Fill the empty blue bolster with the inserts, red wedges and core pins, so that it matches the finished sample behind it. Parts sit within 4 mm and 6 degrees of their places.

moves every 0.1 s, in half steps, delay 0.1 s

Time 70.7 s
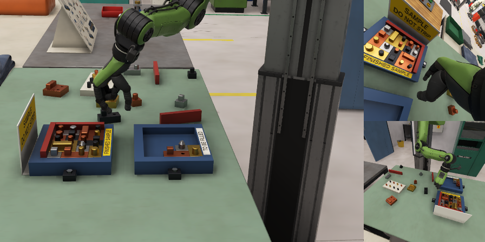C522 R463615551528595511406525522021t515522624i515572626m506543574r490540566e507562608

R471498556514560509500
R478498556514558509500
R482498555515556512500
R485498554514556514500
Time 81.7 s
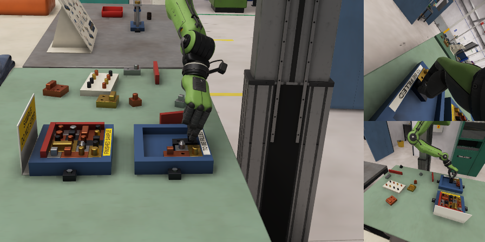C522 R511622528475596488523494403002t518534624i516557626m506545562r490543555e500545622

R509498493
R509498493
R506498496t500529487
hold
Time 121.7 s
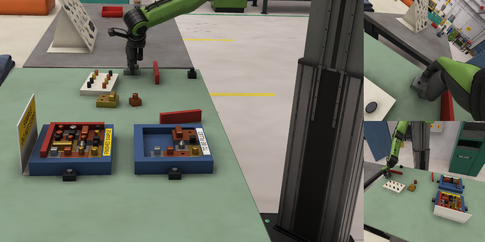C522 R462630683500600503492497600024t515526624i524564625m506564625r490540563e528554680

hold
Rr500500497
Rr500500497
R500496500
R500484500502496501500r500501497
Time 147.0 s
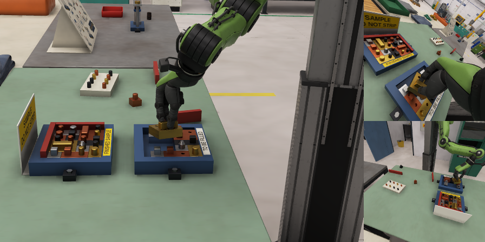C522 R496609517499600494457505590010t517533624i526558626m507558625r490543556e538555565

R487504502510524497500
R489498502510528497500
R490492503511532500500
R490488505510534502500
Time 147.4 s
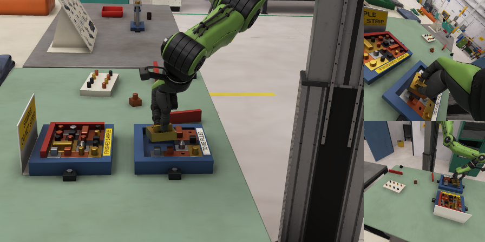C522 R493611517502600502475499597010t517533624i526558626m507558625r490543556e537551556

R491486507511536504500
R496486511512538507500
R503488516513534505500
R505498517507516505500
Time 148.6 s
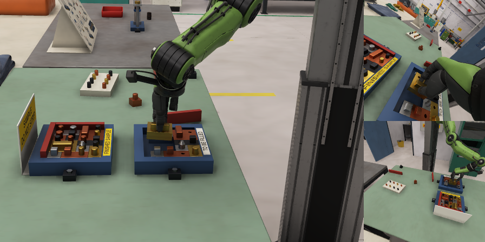C522 R492613522496600509498491600011t517533624i526558626m507558625r490543556e536547550

hold
hold
hold
R502494501t503525490i495482492m499490495
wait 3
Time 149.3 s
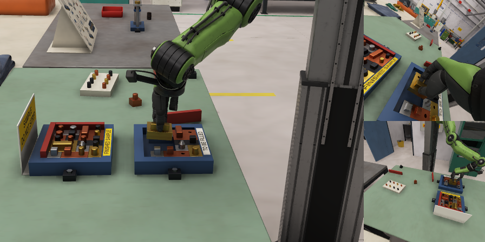C522 R492613522496600509498491600010t517533624i526557626m507558625r490543556e536547550

R502514501496494499500
R502534501494488498500
R503536503494490498500
R502524501496496499500
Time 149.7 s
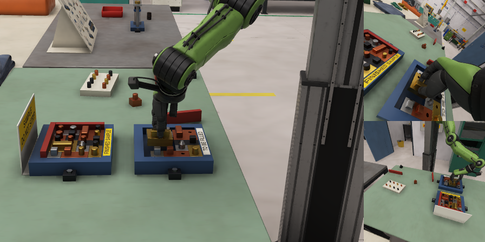C522 R492618522497600506493494600010t516533624i526557626m507559625r490543556e536548550

R502518501498500499500
R500512500
R501504504
R500498511502500501500
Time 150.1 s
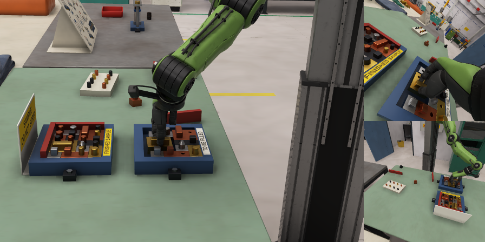C522 R492622522498600504492496600010t516532624i526557626m507558625r490543555e537547549

R500496519504500501500
R499496521504500501500
R501496522505500504500
R500496519
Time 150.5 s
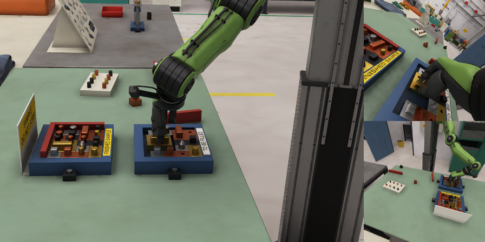C522 R492622526497600507492493599010t516532624i526557626m507558625r490543555e537548551

R499496515504498501500
R501496509
R503496499500500500500
R502496490
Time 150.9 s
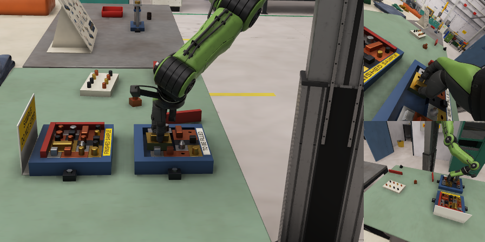C522 R492623529496600508491491599010t516532624i526557626m507558625r490543556e537550554

R502496477496502499500
R503496467492502497500
R504494465492500497500
R505496470492500497500
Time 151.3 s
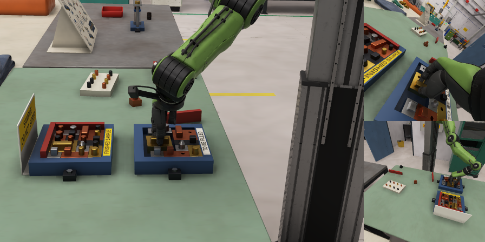C522 R492623523498600505492495600010t516532624i526557626m507558625r490543556e537548550

R508496477
R509496486
R510498491497500501500
R509498493
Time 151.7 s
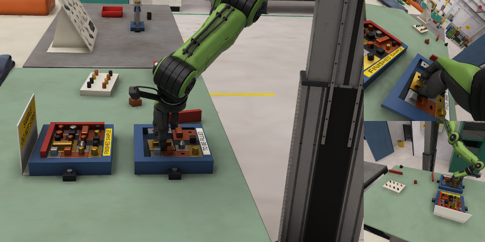C522 R494622519499600502492498600010t516532624i526557626m507558625r490543555e537545546

hold
R503496497
hold
R504496495m499491496
R504498495t503520493i496487495m499493497
R503498497t501507498i498495498m500498499
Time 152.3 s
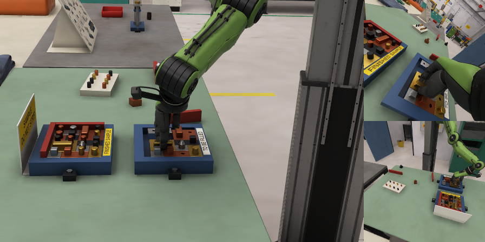C522 R494623519499600501493498600010t517532624i526557626m507558625r490543555e538546546

R501498498t500499500i500501500m500501500
Rt500498500i500502500m500502500
Rt500497500i500503500m500503500
R498500499t500496500i500503500m500503500
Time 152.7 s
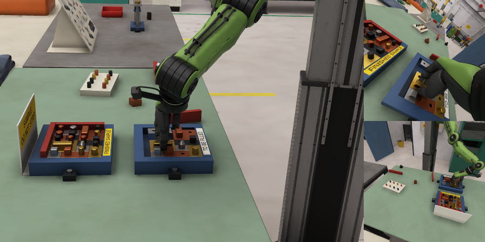C522 R494623518499600501492499600015t517531625i526560626m507561625r490543555e538546546

R498498499t500498500i500502499m500502499
R498492499500498500500
R500484500502494501500t500499500
R500476500502492501500
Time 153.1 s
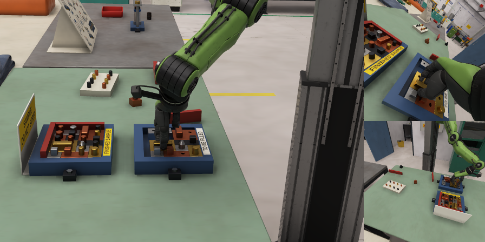C522 R494622518499600501492499600019t516529624i526563626m507563624r490543555e538546546

R502472501500490500500i500501500r500500501
R501476503500490500500t499501500i499502500m499500501r500499505
R501480503500492500500i498502500r500498507
R502486501500494500500i498501500r500497507
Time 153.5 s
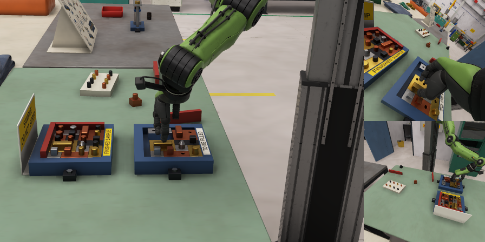C522 R494616518498600501485498599021t516528624i526564625m507563624r490543557e538549552

R502492501t499501500i499500500r500499505
R500496500r500500503
Rr500500502
hold
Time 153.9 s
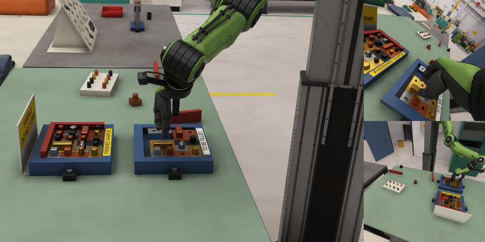C522 R494614518498600501482498598020t515529624i524564625m506563625r490540565e537550554

Rr500500501
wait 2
Rt500499500i500502500
Rt500490502i499512503m499493494
Rt500476502i498527502m499482477
Rt500465499i495533499m499482462
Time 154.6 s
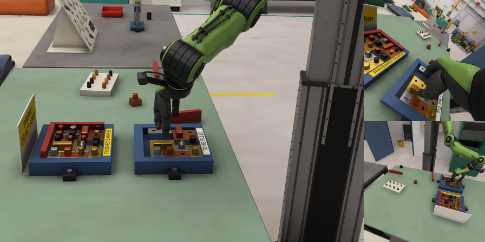C522 R494614518498600501482498598026t515524626i524572628m506559622r490540566e537550554

Rt500468497i492528496m501490461
Ri494516496m501497473
Ri496507498
Rm500499495
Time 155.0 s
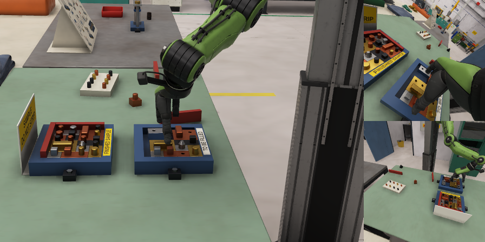C522 R494614518498600501482498598070t515489623i516605624m506544577r490540566e537550553

Rm500500498
B497500497
B489500488
B478500475
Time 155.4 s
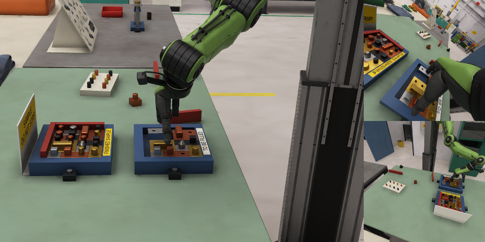C522 R494614520498600502483498598071t515488623i515604624m506543574r490540566e537550554

B466501462
R498496510 B456502450
B448503442
B441503436
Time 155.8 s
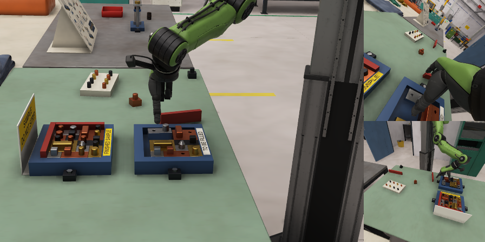C522 R488614554498600502496498600071t515488623i515604624m506543574r490540566e536550578

R502498501499500502500 B438504432
B436504428
B436504429
B439504434
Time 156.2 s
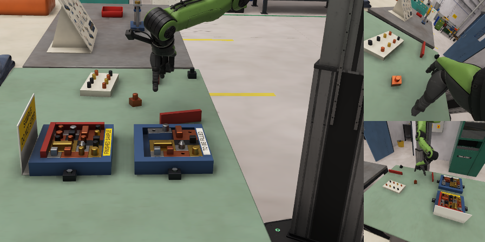C522 R489614611498600502517498599071t515488623i515604624m506543574r490540566e541550624

B444503438
B452503448
R501500492 B461502457
B472501469
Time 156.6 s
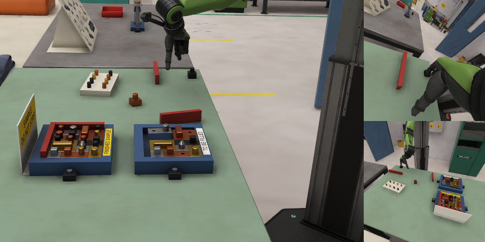C522 R500614659498600502534499594071t515488623i515604624m506543574r490540566e553550663

B483501482
hold
R498502493
hold
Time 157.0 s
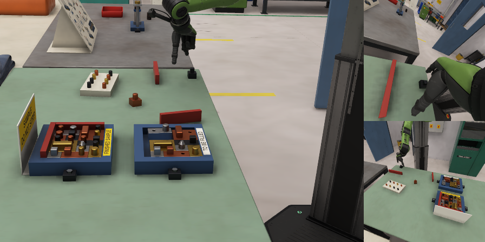C522 R504614671498600502539499592071t515488623i515604624m506543574r490540566e560550676

hold
hold
hold
hold
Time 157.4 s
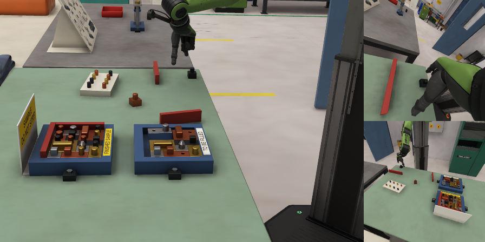C522 R504614670499600502539499592071t515488623i515604624m506543574r490540566e560550676

hold
hold
hold
hold
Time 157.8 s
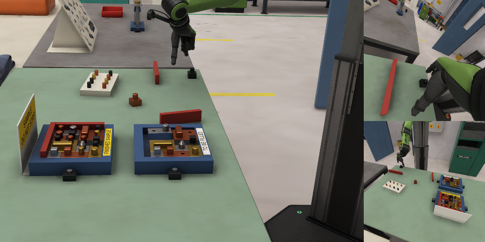C522 R504614669499600502539498592071t515488623i515604624m506543574r490540566e560550676

R508500507500492500500t500509501i499495501
R513500511501484498500t500516501i499488501
R518500519499474497500t500515501i500488501
R525500526498464499500t500512500
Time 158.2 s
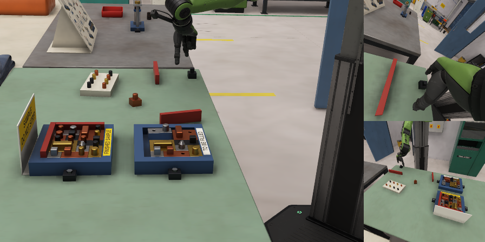C522 R506614671499600502531498595054t515500624i515594626m506543574r490540566e562552679

R528502527497460501500t500513500i500492499
R531504526498458499500t500514500i500490500
R530512524498462499500t500512500i500490500
R524522517498472499500t500509500i500488500
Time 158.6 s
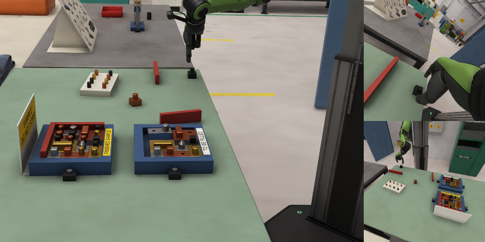C522 R512615677499600501500499600033t515515625i515583626m506543574r490540566e571558693

R514524509498486499500t500501500i500490500
R505520504t500501500i500494500
R502512501i500497500
Rt501510498i501490498m500500498r500500498
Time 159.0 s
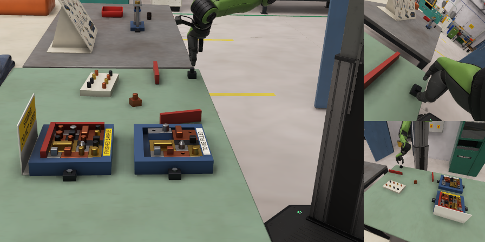C522 R515619679499600499491501600024t515519625i515573626m506543574r490540566e576559699

Rt500502499i500496499m500501500r500499500
R501500498500500500500t500501500i500501500m500500501r500500501
Rt499497501i499505501r500500501
R500500500
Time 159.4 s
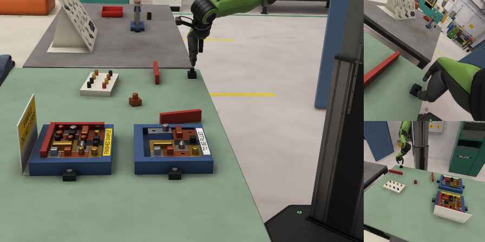C522 R515620679499600499491501600019t515523624i515570625m506544574r490540566e576560699

hold
hold
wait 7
R500512500t500506500i500494500
R500524500498502499500
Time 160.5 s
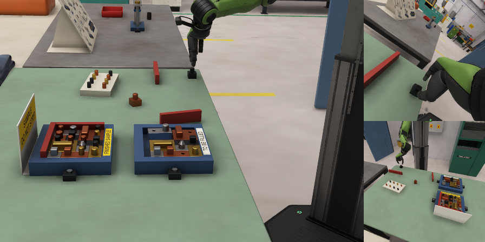C522 R515620679499600499491501600021t515522624i515572626m506543575r490540566e576560699

R500526500498502499500t500506500i500494500
R500522500498500499500t500505500i500494500
R500518500498500499500t500504500i500494500
R500512500t500504500i500494500
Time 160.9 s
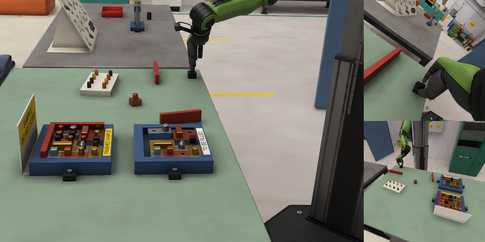C522 R515625679500600497492503600009t515530624i515564626m506543575r490540566e576560697

Rt500504500i501494500
Rt500505500i501494500
R503500499t500501499i500497499
Rt501508497i502490496m500500498r500500499
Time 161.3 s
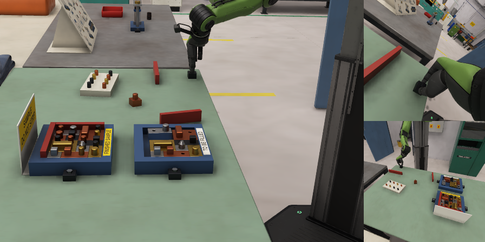C522 R515626679500600497492503600004t515533625i516560627m506543575r490540566e576560696

Rt502515494i503483493m500500497r500500497
Rt502521493i503480492
Rm500500497r500500497
Rm500500497r500500497
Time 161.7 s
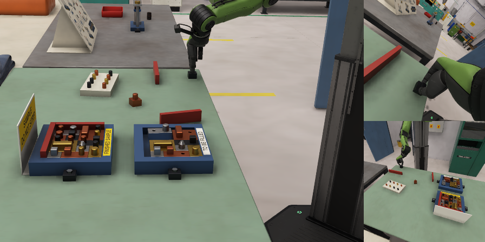C522 R515627679500600497492503600002t515533624i516557625m506543572r490540563e576560697

Rm500500497
Rm500500497r500500497
hold
Rm500500497r500501497
R500496500
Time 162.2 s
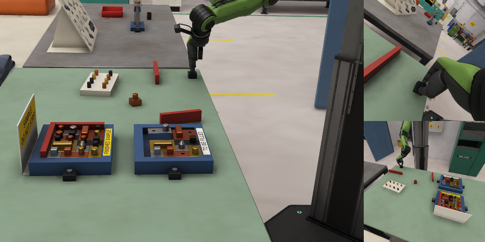C522 R515626679500600497492503600002t515533624i516558625m506544568r490540560e576560697

R500484500502496501500m500500497r500501498
R501468498502492501500
R501452498504488501500m500500497r500501499
R500442500503486503500
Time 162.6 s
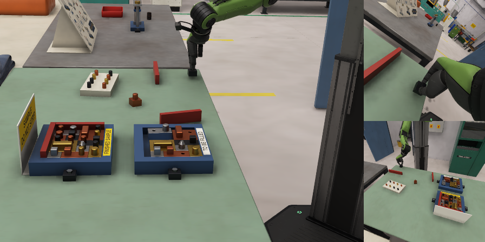C522 R515623679500600498489502599002t515534624i516558625m506544565r490541557e576560698

R500444500503488503500
R503454499504490501500m500501499r500501499
R501468498
R501482498502500501500
